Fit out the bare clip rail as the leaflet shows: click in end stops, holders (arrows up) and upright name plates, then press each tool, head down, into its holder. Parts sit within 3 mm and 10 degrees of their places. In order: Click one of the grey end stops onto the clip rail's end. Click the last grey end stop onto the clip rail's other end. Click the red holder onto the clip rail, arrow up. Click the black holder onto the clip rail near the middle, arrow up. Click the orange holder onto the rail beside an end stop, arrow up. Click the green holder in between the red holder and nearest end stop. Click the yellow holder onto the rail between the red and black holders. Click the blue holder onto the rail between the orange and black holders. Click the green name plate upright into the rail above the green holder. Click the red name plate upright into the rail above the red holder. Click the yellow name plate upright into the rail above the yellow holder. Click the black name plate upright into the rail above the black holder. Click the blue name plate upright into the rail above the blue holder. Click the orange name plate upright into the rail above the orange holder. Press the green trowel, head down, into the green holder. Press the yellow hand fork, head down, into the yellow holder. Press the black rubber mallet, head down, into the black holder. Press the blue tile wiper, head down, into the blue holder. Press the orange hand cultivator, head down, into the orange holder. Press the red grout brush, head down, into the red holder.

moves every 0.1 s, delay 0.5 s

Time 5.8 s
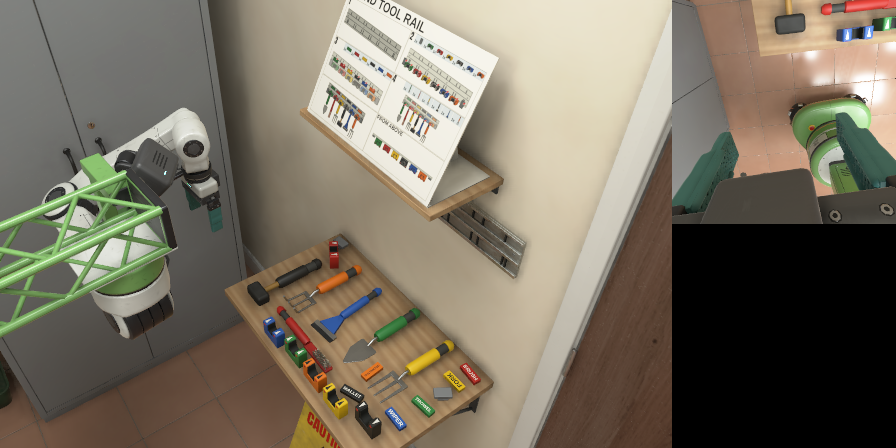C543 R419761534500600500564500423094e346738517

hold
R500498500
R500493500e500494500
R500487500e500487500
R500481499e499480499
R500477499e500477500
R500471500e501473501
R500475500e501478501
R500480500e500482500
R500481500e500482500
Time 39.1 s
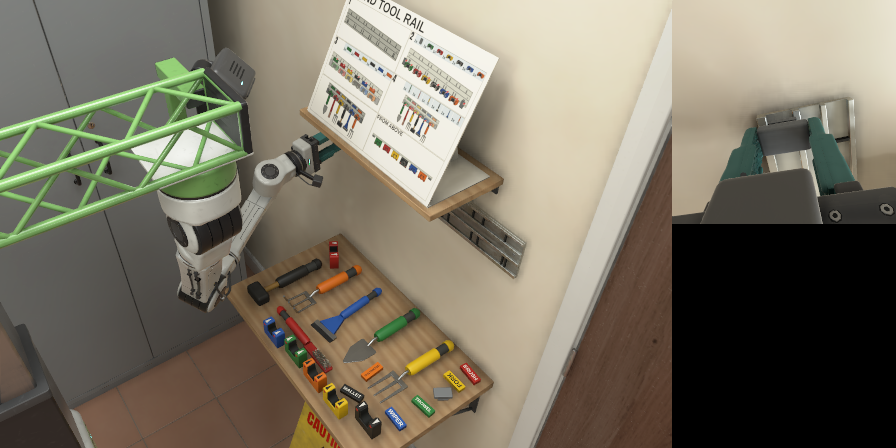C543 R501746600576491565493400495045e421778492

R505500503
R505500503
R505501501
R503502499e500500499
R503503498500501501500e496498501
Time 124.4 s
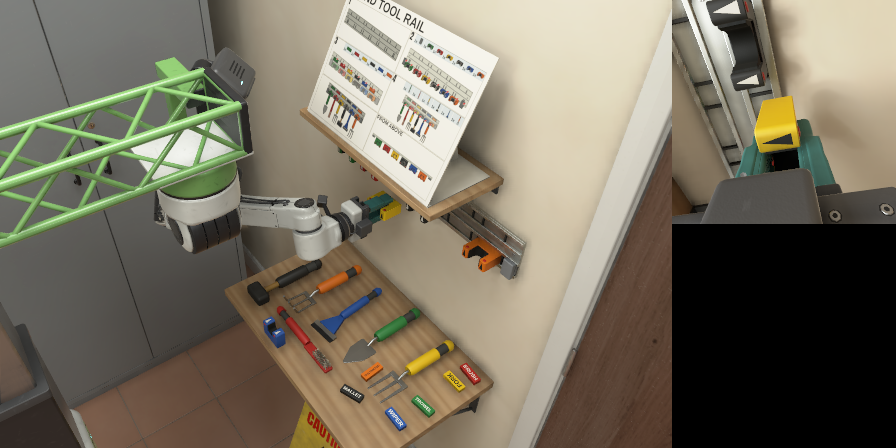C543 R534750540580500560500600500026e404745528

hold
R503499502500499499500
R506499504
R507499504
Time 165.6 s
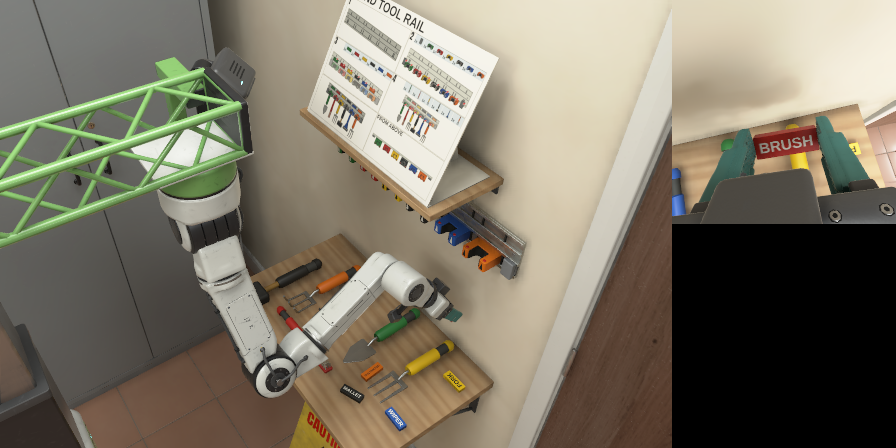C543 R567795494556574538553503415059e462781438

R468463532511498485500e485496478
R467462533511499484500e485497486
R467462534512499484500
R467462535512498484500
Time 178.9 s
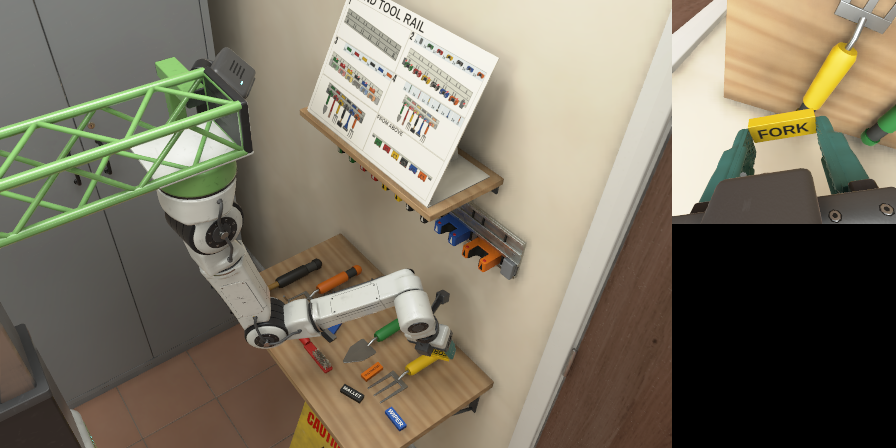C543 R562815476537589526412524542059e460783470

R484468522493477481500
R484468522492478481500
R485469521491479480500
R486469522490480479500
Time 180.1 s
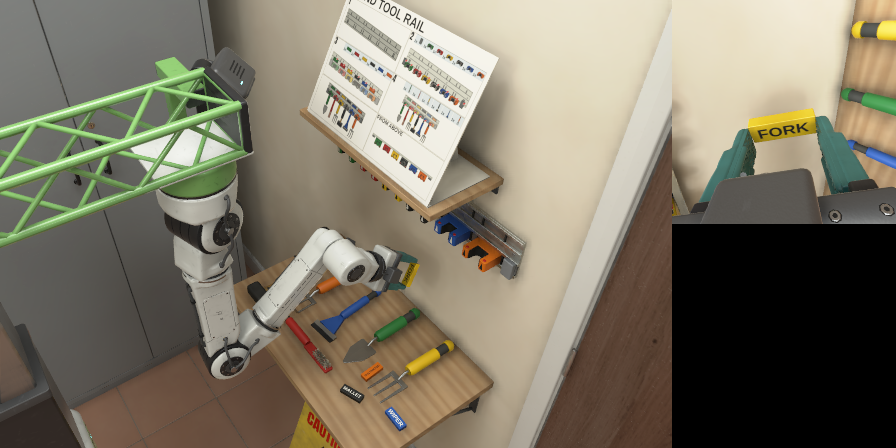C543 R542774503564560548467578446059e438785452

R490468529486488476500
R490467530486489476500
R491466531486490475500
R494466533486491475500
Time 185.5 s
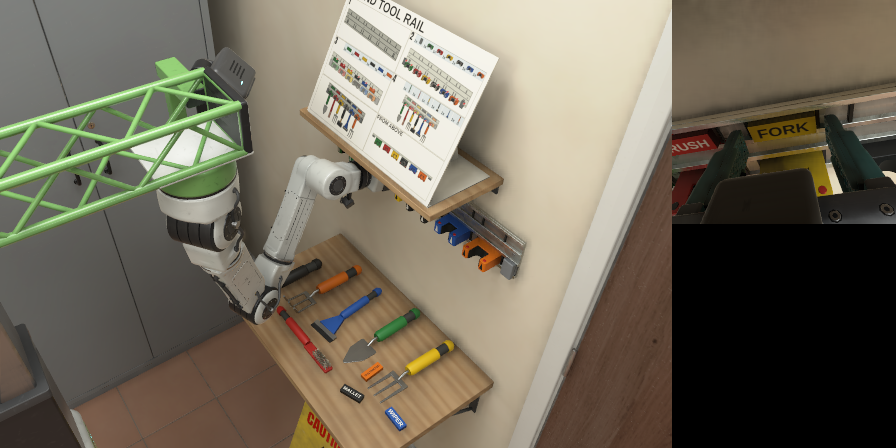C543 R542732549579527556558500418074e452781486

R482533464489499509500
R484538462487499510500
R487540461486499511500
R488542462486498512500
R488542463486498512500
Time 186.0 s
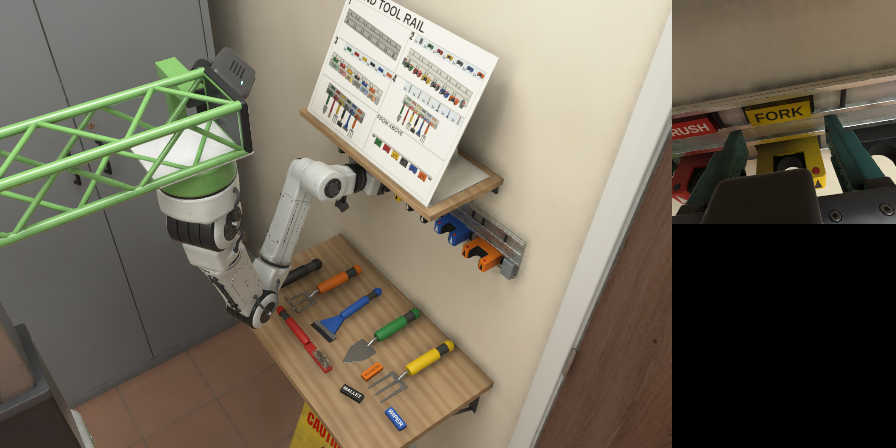C543 R538735545578531555558499418074e450782482

R489541463486498512500
R489541464486498513500
R489541464486497513500
R489540465486497513500
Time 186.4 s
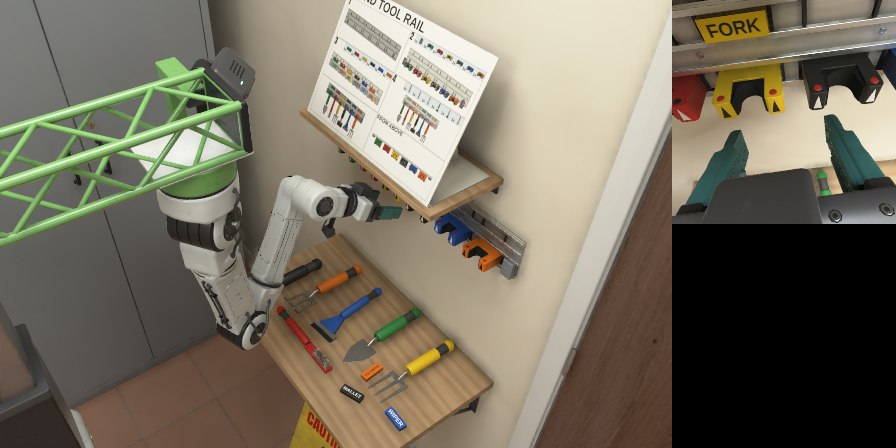C543 R531750530572550549559493420074e446785469

R490540465486497513500
R490540466487497513500
R490540465487496513500
R490540465487496513500
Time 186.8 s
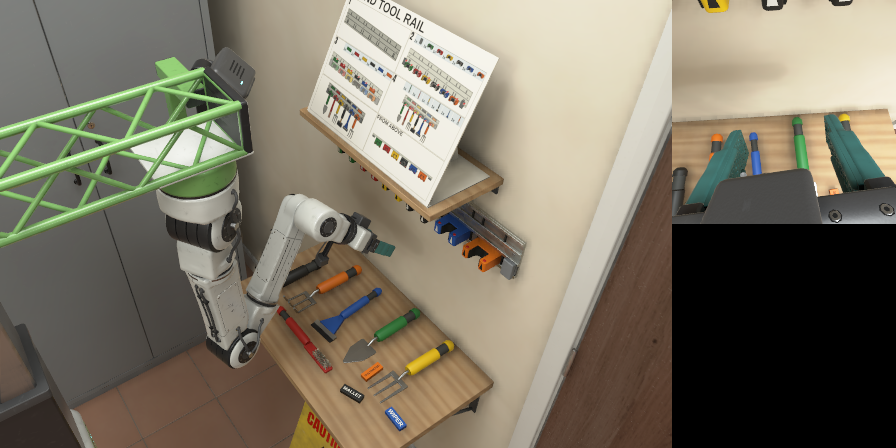C543 R526767515559570539563489423074e442786458

R490541466487496513500e496498485
R490541466488497513500
R490541465488496514500
R490542465488496514500
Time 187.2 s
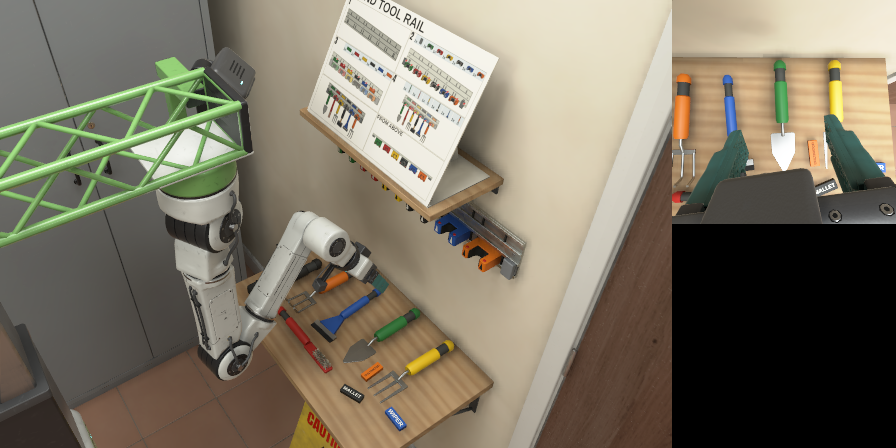C543 R521785500543586527569487429074e439785450

R490542466489496513500
R491543467490496513500
R491544468490496513500
R492541473491497511500
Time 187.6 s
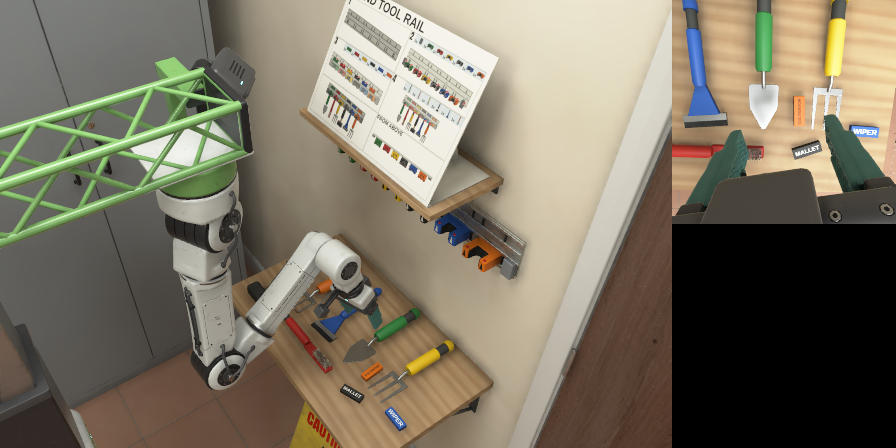C543 R517802486524596512575489435074e436784444

R494531483494498507500
R497520491497499504500
hold
hold
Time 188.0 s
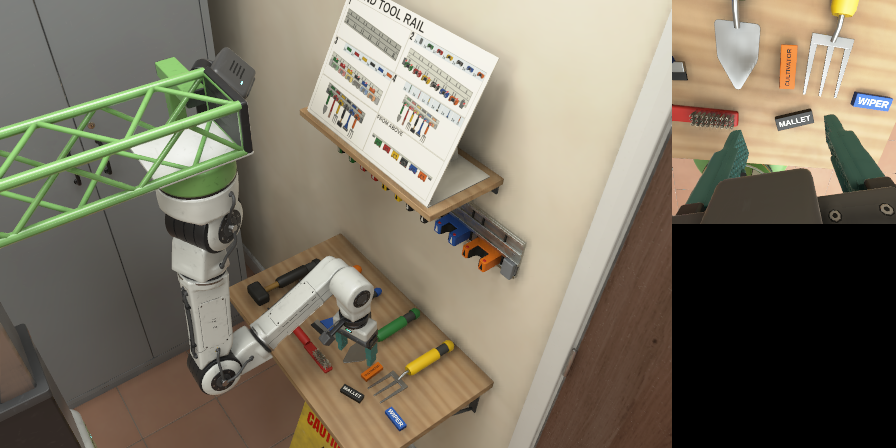C543 R512820471504600498581496441074e435784441

hold
R500500500
hold
R500506500
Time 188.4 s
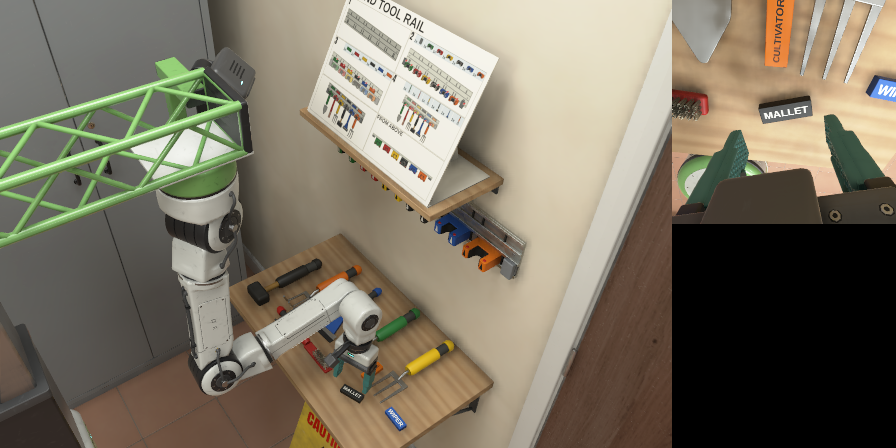C543 R510834463492599489583501444074e435784441

R501513499499500499500
R501518498
R500519498
R499516498
R499511498
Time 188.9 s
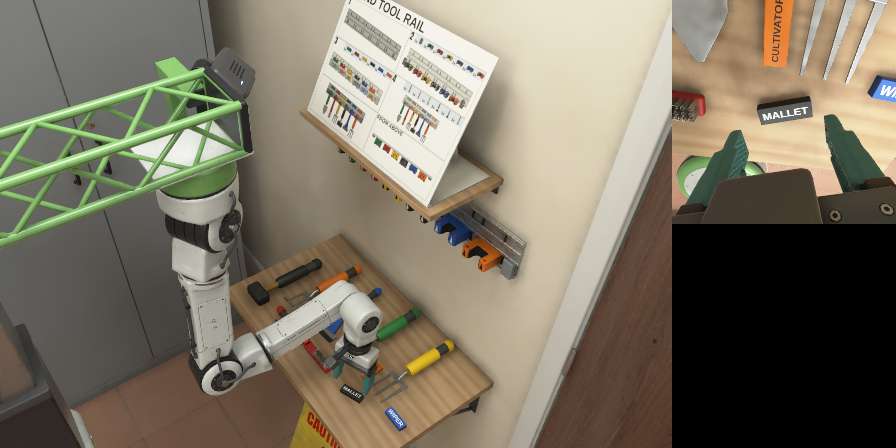C543 R510834463492599489583501444074e435784441

hold
R500501500
hold
hold
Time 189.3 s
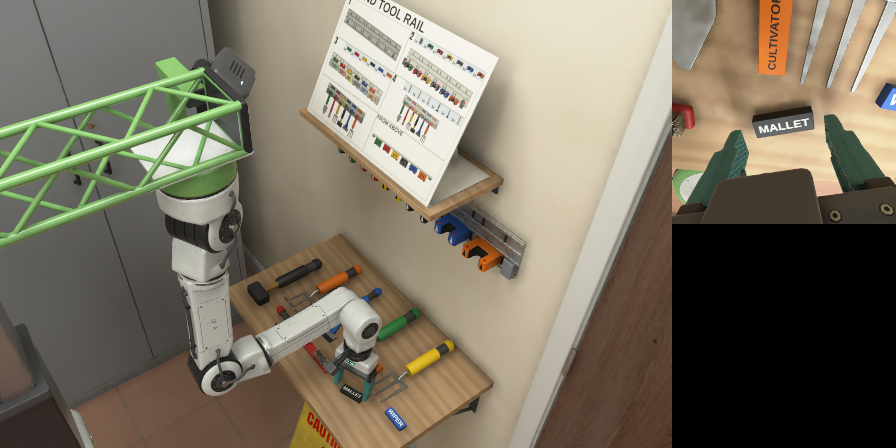C543 R510841463493599488583499444074e435784440

R500500500500500500460
R500500500500500500460
R500500500500500500460
R500500500500500500460
R500500500500500500460
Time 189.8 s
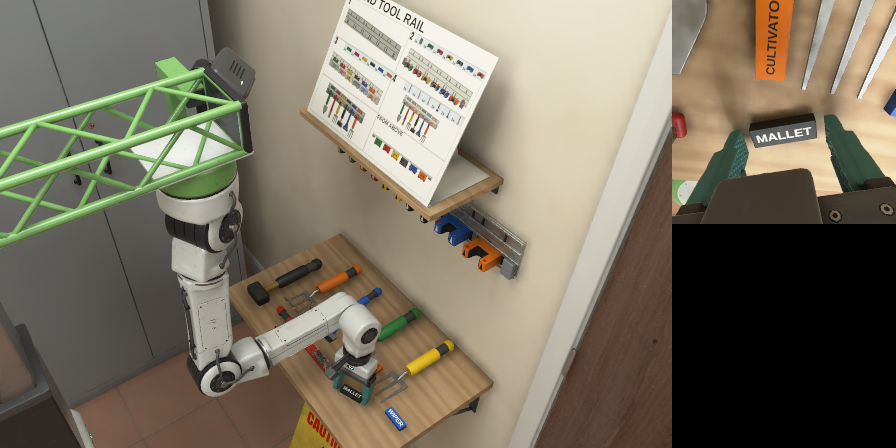C543 R510844462493599488583499444074e435784440

R500500500500500500490
R500499500500500500490
R500491500500500500490
R501481502
R508469509503501496500
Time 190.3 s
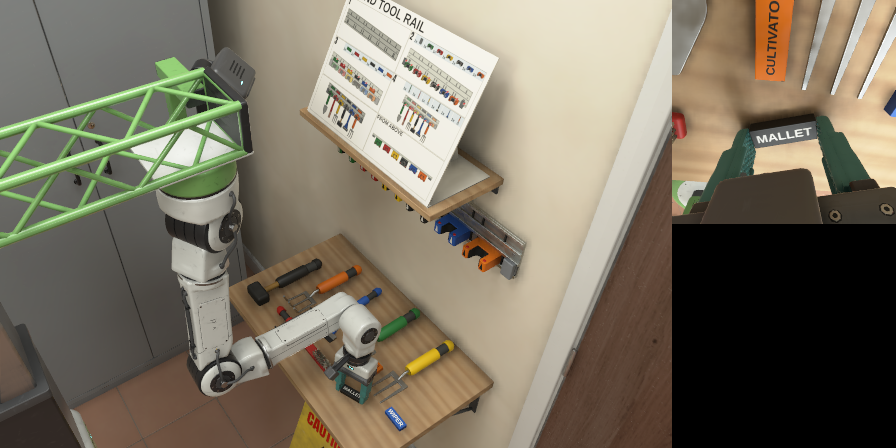C543 R510844462493599488583499444060e435784440

R518461518507502491500e504501504
R523458523510503488500e504501504
R523458526512503486500
R521459526512504485500
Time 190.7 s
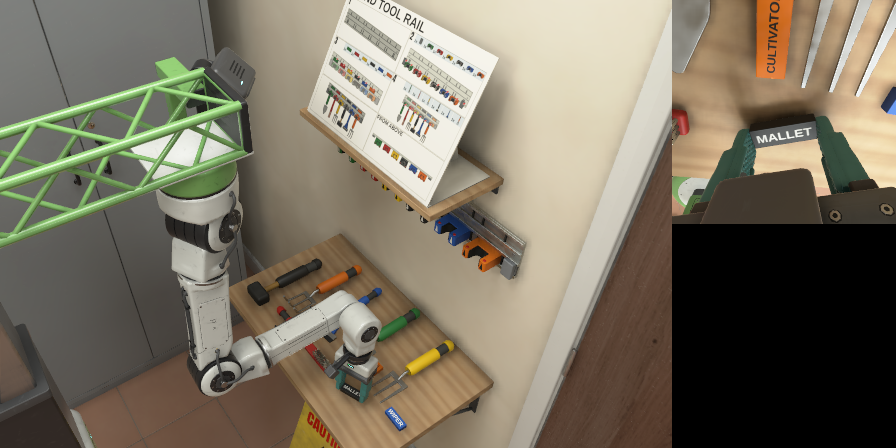C543 R510842462493599488583499444059e435784440

R519459525513504485500
R517460525513503486500
R515460524513503486500
R514460524513503486500
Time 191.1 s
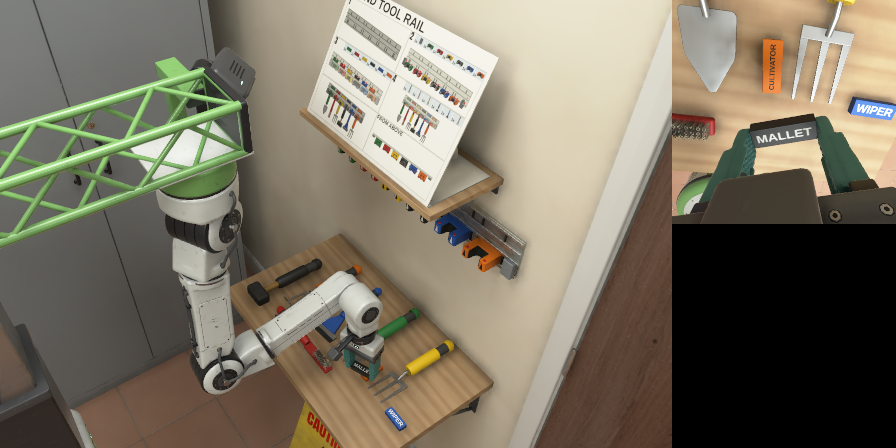C543 R517826470506600498581494441059e436784442

R513460524514503486500
R513460523514503486500
R512460523514502486500
R512460523514502486500
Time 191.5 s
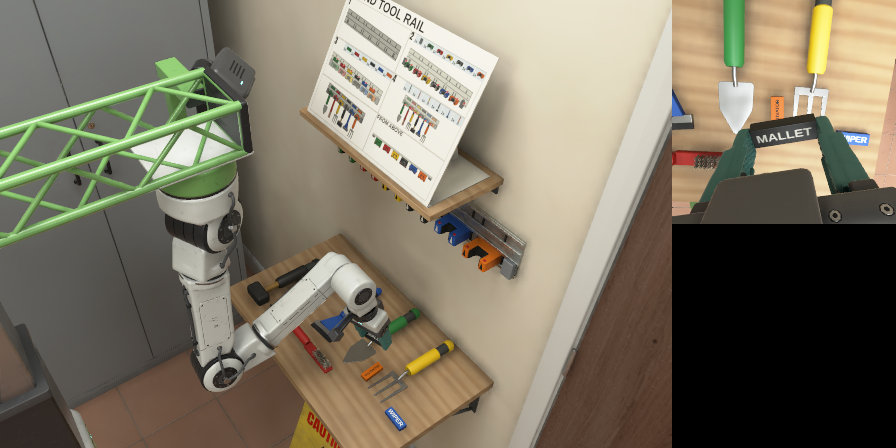C543 R525809480527595515576488436059e436784443

R512460522514502486500
R511460522514502486500
R511459523515502487500
R511458524515502487500
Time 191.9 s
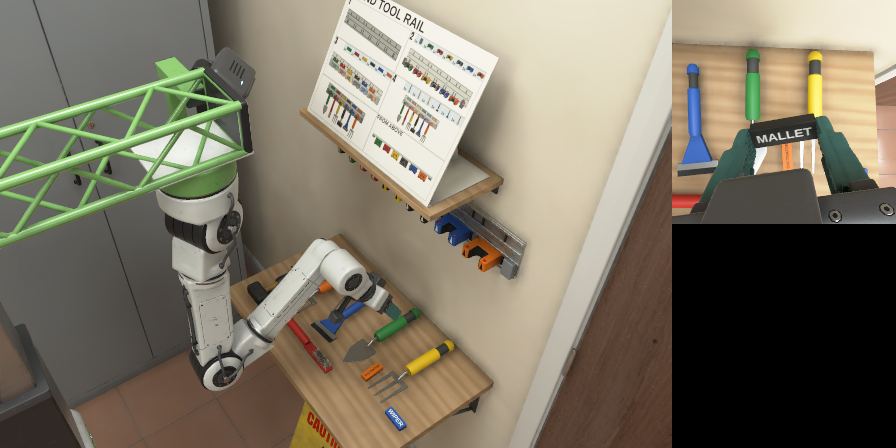C543 R531792490547583531570486430059e435784444

R511457523515502487500
R510457523515501487500
R510457523515501487500
R511455525515500487500
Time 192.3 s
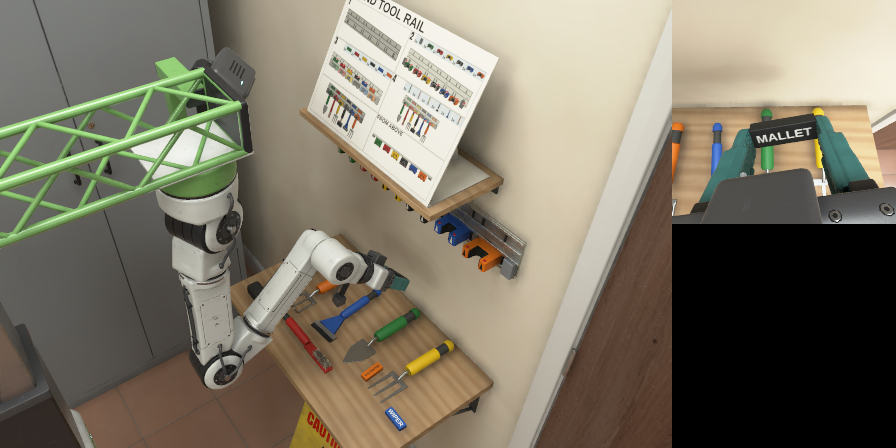C543 R537773501564562545565488425059e436785446

R512455526515500487500
R514454528516500487500
R516455529515500488500
R517467524511500491500
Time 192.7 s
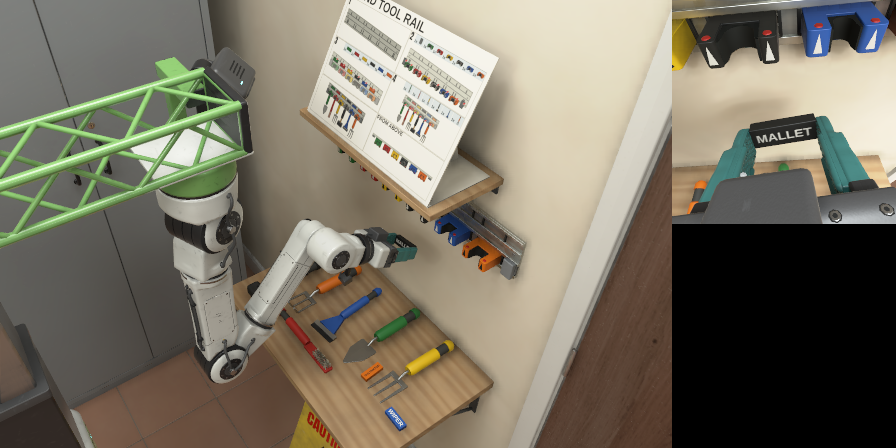C543 R541757509574541553561492421059e437785449

R516483518507500494500
R511495510
hold
hold
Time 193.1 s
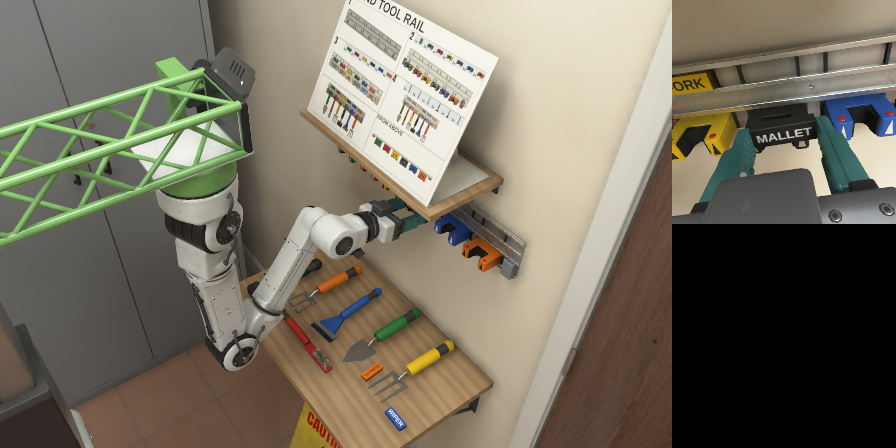C543 R548736522580511560560498420059e444786461

hold
hold
R502499503
R505499506500499500500
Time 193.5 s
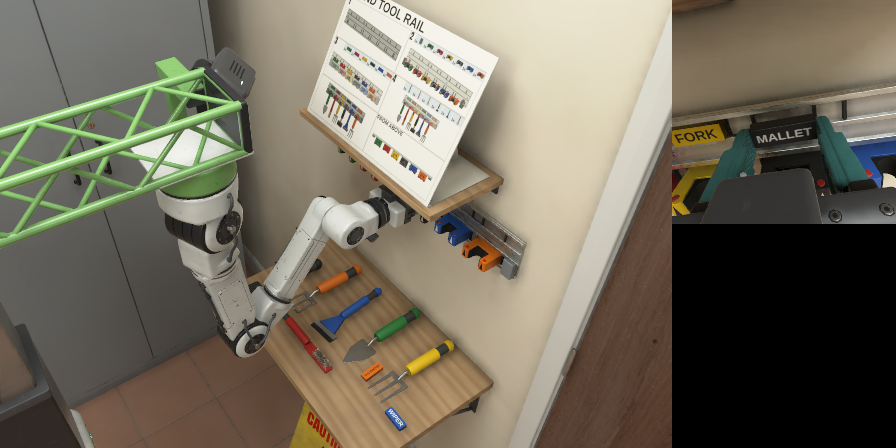C543 R552731527580503560560500420059e447785466

R506500507
R506500504
R504501501
R504503498499500500500
R503502498497502503500
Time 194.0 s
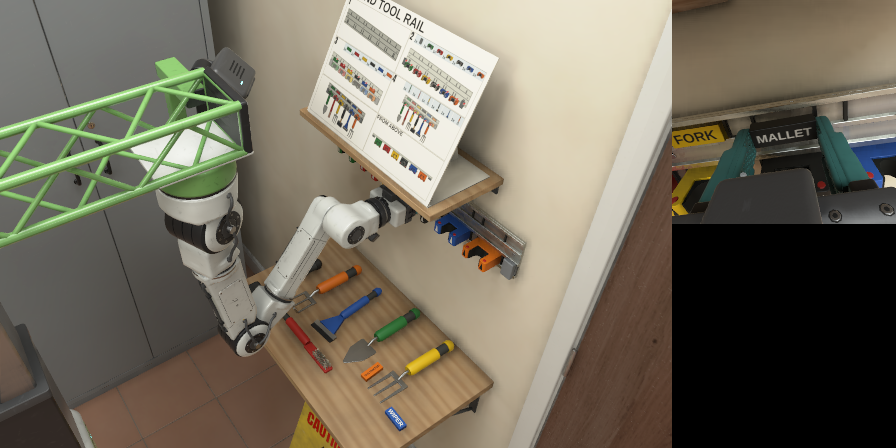C543 R553731528580504560560500420059e448785466

R502501499495504507500
R502500501495503507500
R501500502496502505500
R501500501
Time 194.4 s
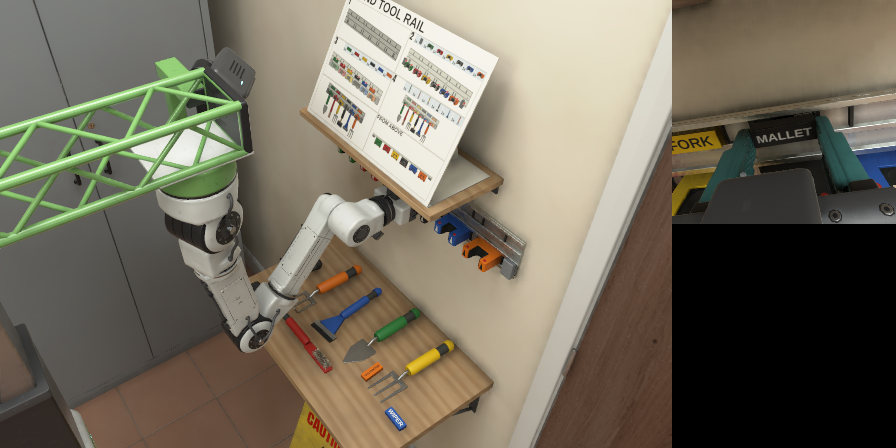C543 R555732529579504561561500421059e450785469

hold
hold
hold
R503500502
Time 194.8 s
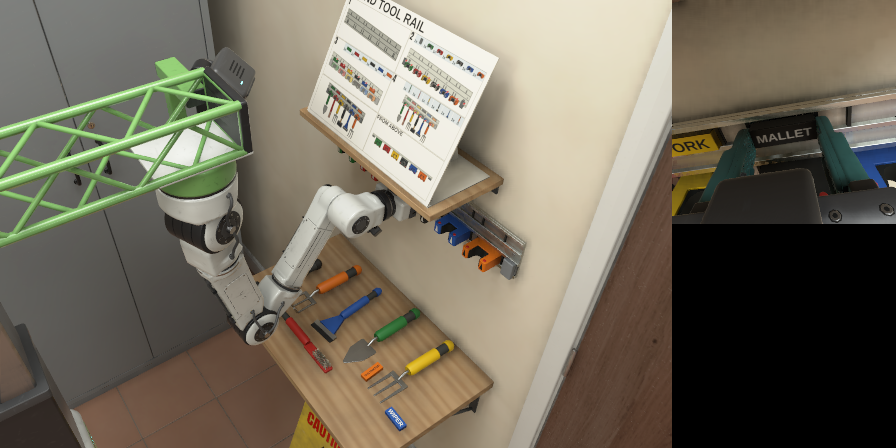C543 R556732529581514557558500418059e453784474

R505500504
R505500504
R507500505
hold
hold
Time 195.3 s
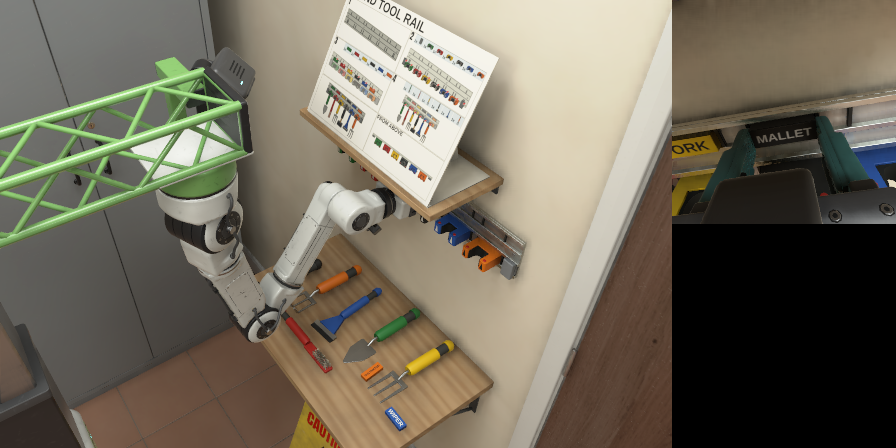C543 R556731529581514557558499418059e453783475

R503500502
R500500500
hold
R500500500
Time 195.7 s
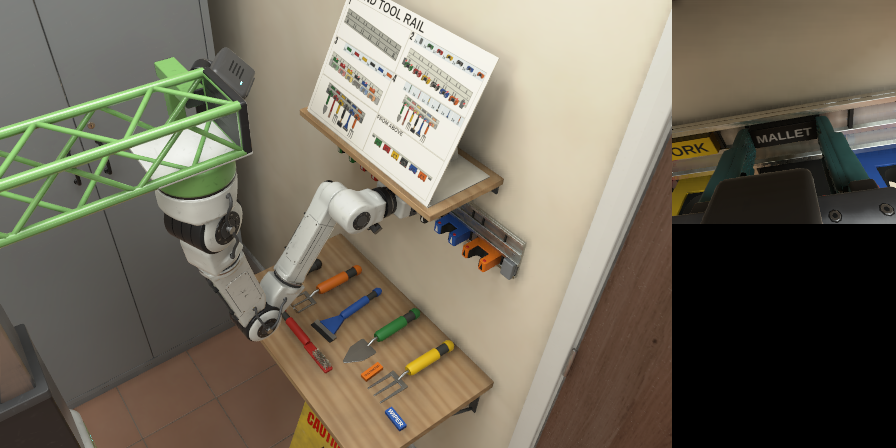C543 R556731530581515557557499418059e454783476

hold
hold
R500500500500500500515
hold
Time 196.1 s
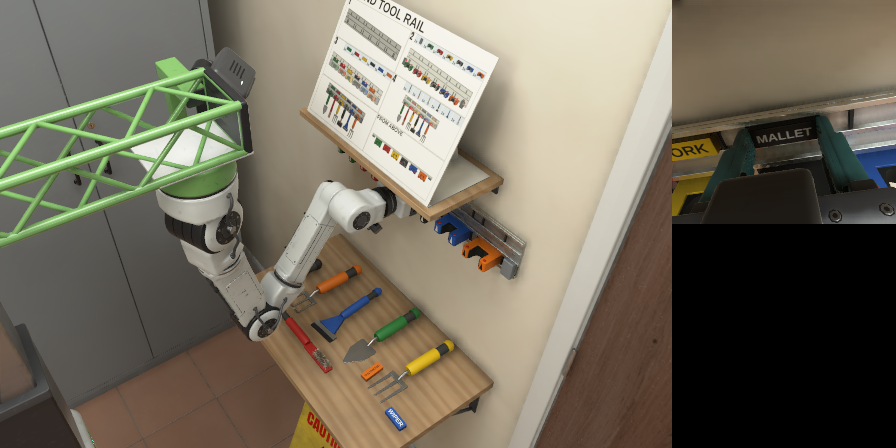C543 R556731530581514557557499418059e454783476

hold
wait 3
R495501495499500501500
R488505487498500503500
R483515476496500506500
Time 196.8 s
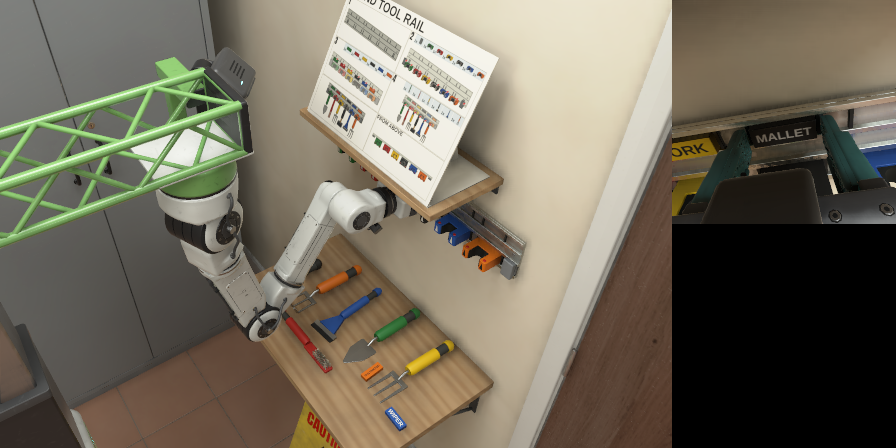C543 R556732530581514556557499418072e454783475

R483528466494500510500
R486538460491500513500
R489543459490500514500
R492544460489500515500
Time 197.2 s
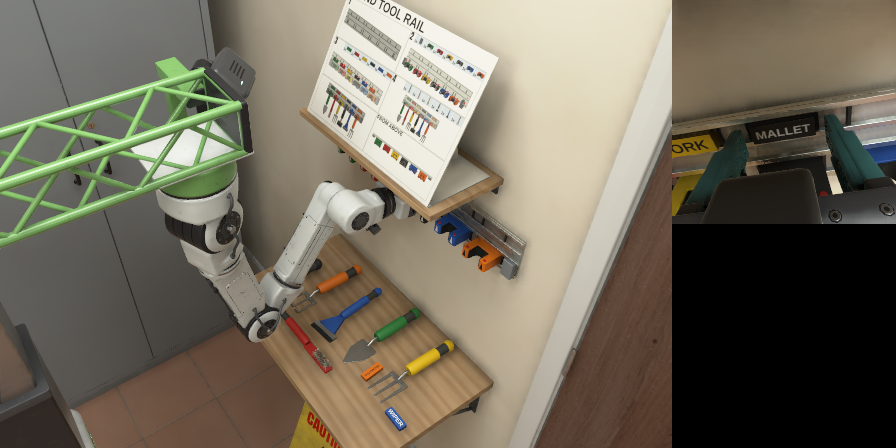C543 R555732529581516556557499418074e453783475

R492545460489500516500
R493546460489500516500
R493546460489500516500
R494545462488500517500
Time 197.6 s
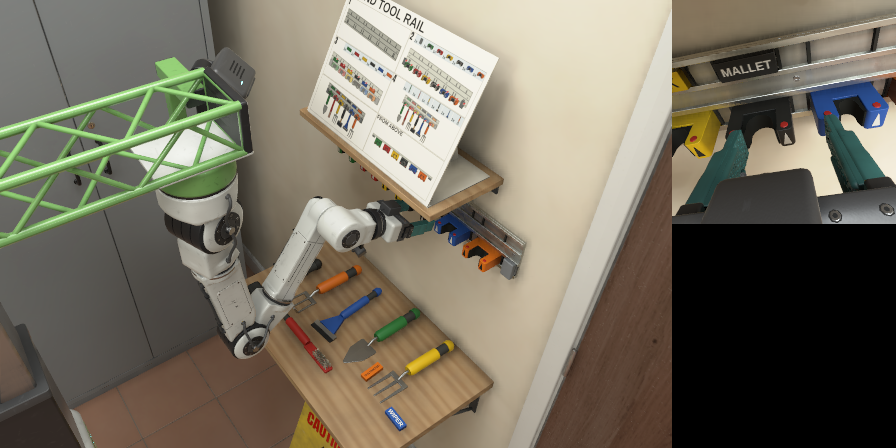C543 R548744514577533554557500418074e448785465

R494545462488500517500
R495545462488501516500
R494545462488501516500
R494545463488500516500
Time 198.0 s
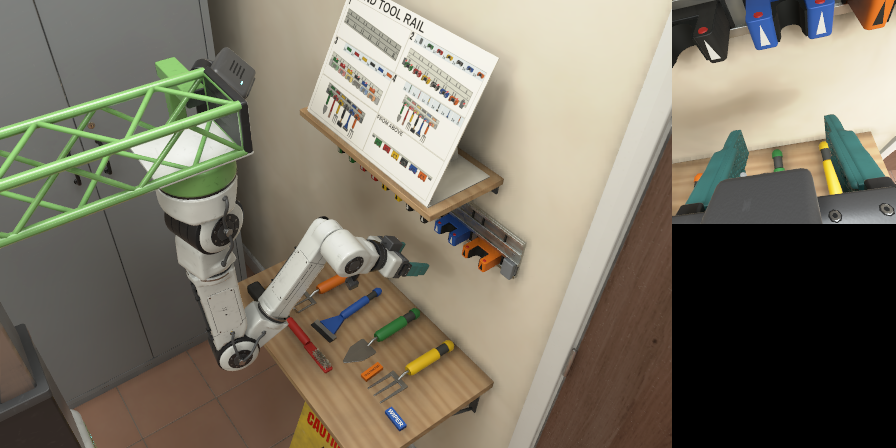C543 R545764498567557547557500418074e443786457

R495545462488500516500
R495546462488501516500
R495546463489501516500
R494546463489501516500
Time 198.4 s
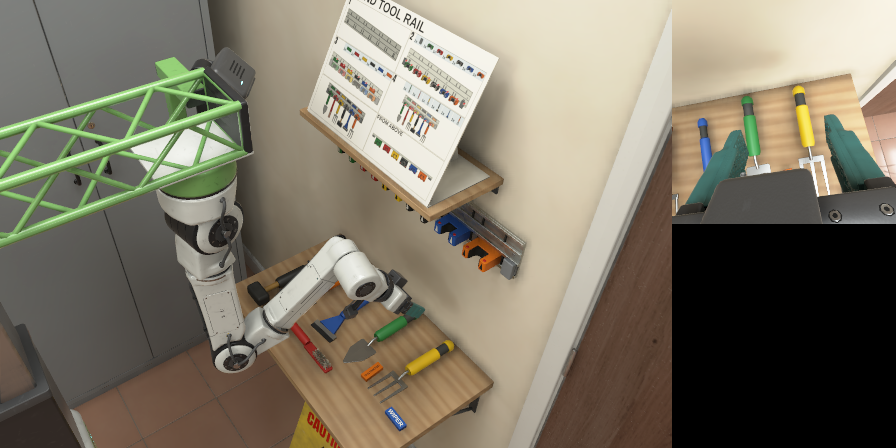C543 R542785480549580534556501417074e443786456

R495546464489500515500
R495547465489500514500
R496548467489501514500
R497543474491501511500
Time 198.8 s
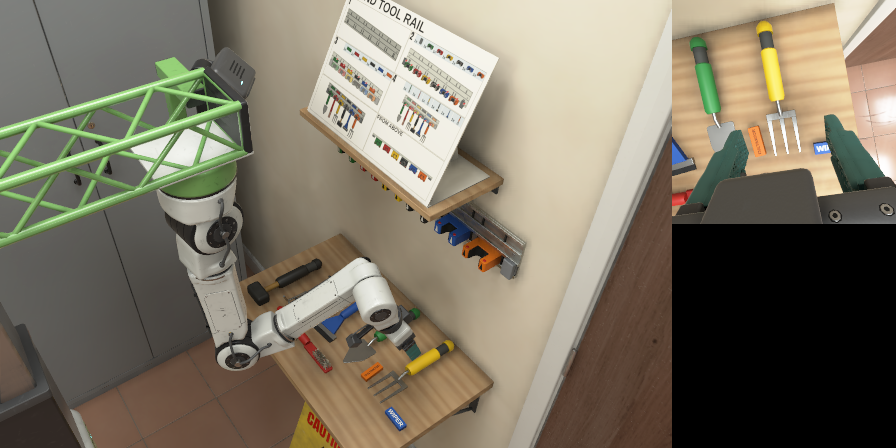C543 R539802466531593522556501417074e445786457

R498532485494500507500
R499519494496500503500
R500508498498500501500
hold
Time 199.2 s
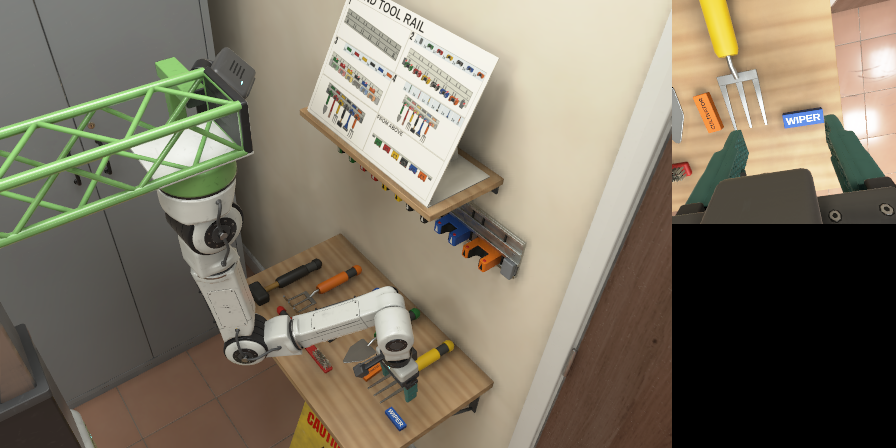C543 R537822451510599508556501417074e450785460

hold
R500499500
hold
hold
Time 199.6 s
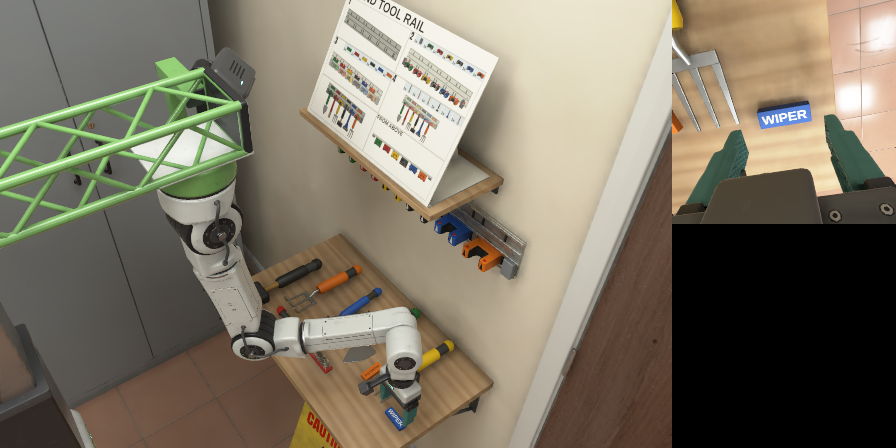C543 R536834445500600500555500417074e454785463

R500507500
R500515500500501500500
R500519500
R500519500
R500515500
R500510500
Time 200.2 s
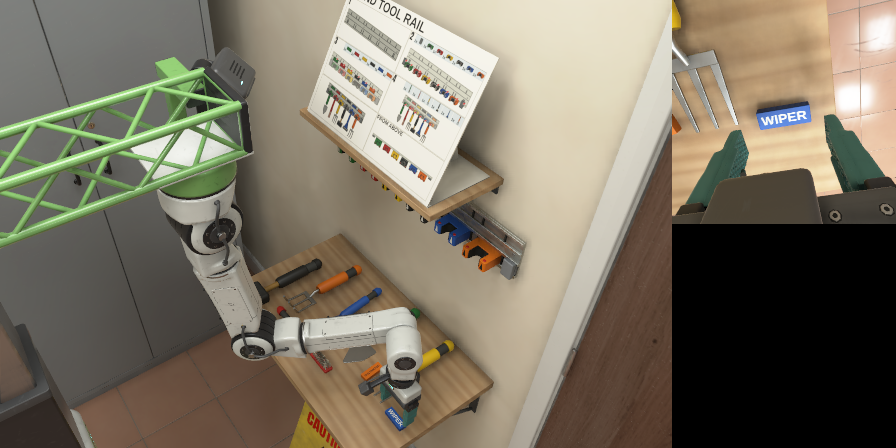C543 R536835445500600500556500417074e454785463

R500505500
hold
hold
hold
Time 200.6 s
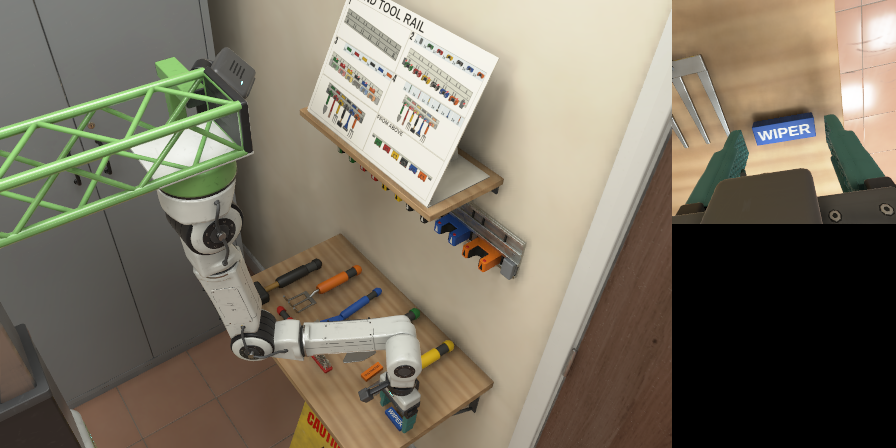C543 R536842445500600500555500416074e454785463

R500499500500500500460
R500499500500500500460
R500500500500500500460
hold
R500500500500500500460
R500499500500500500460
R500499500500500500490
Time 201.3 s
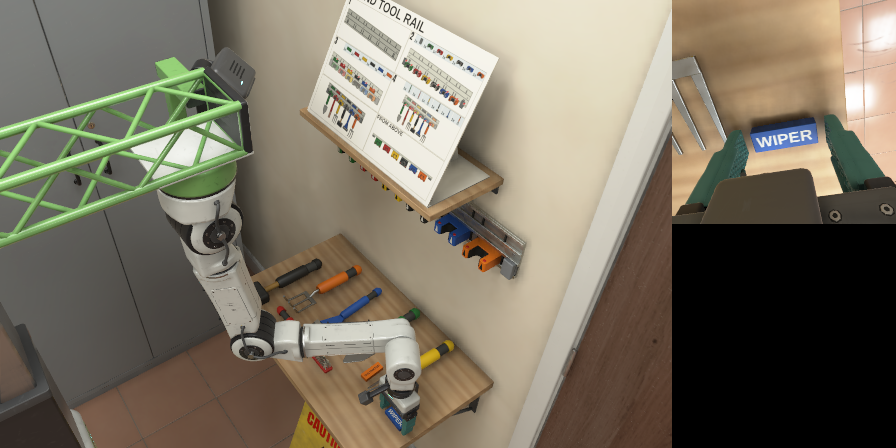C543 R536844445500600500555500416074e454785463

R500500500500500500490
R500495500500500500490
R499485500
R500470502502500497500
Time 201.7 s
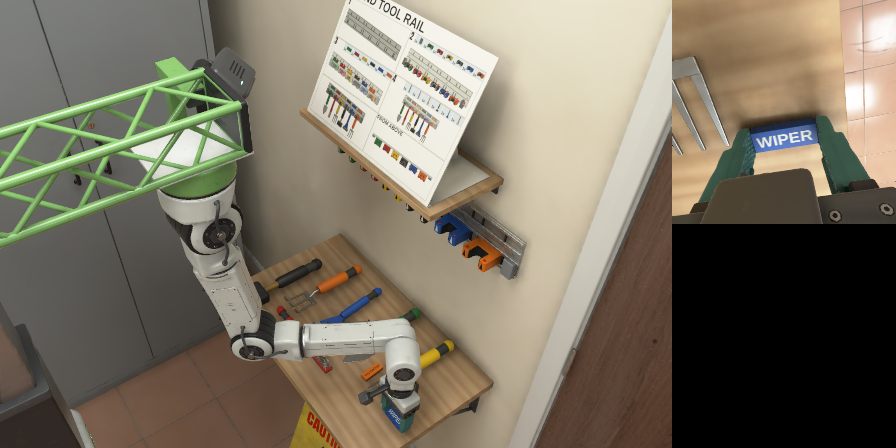C543 R536844445500600500555500416059e454785463

R503457506506499492500
R505450512510499488500
R506449516512499486500
R506451519512499485500
R506453520512499485500
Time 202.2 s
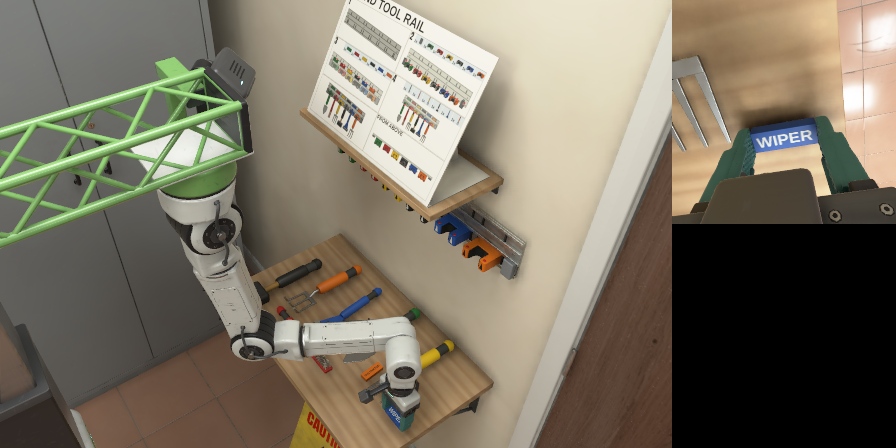C543 R536842445500600500555500416059e454785463

R507455522513499485500e488500487
R508456522513499485500
R507457523512499485500
R507458522512499485500
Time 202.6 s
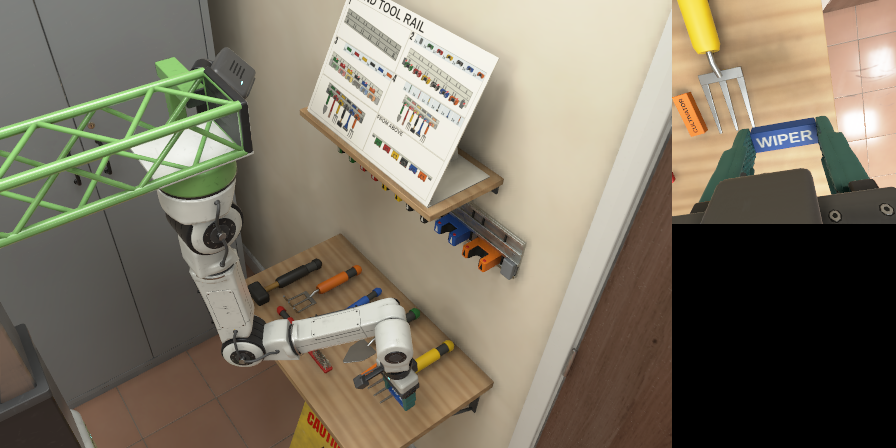C543 R538822450516598511556501417059e448785459

R507459522512499485500
R508459523512499484500
R508459524512500484500
R508459523512500484500
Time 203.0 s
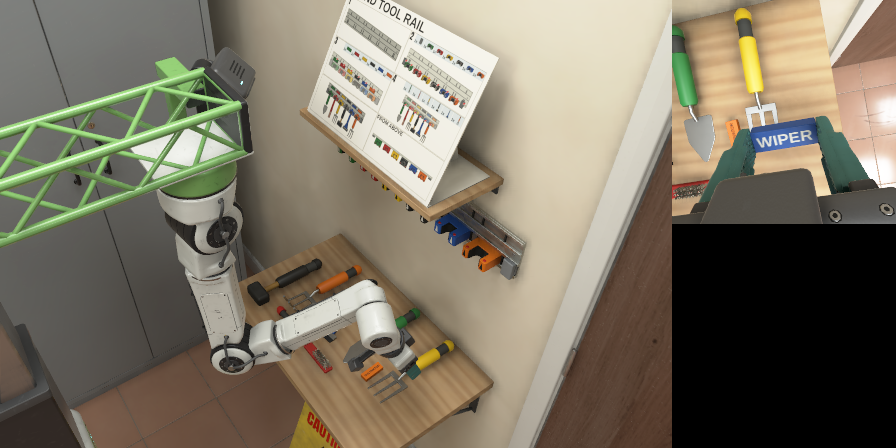C543 R541803459536589527557502418059e443785454

R508459523512499484500
R508459524512499484500
R509459525511499485500
R509458525511500485500
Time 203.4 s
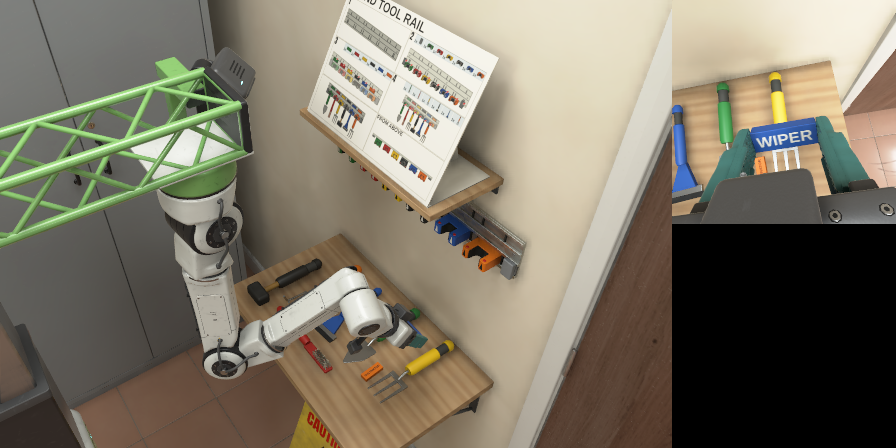C543 R545783469556571543559502419059e438785451

R510458526512500484500
R510458526512500484500
R511458528511500484500
R513458529511500484500
